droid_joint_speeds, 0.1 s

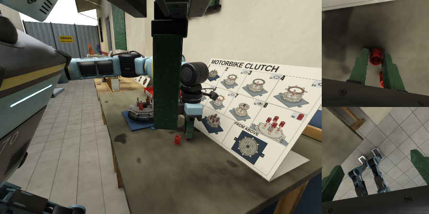R joints 160 65 -91 111 -61 114 -107, 398 -338 253, 0 0 -100, -35 -94 0, 110. L joints 125 11 -92 71 94 -90 51, 588 39 26, 0 0 -100, -15 -99 0, 23. Torso joints 336. Base. Camera 389 -398 307, 21 91 -36, 98 -22 1

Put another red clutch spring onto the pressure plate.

[0.00, 0.00, 0.00, 0.00, 0.00, 0.00, 0.00, 0.00, 0.00, 0.00, 0.00, 0.00, 0.00, 0.00, 0.00, 0.93, 0.000, 0.000, 0.000, 0.00]
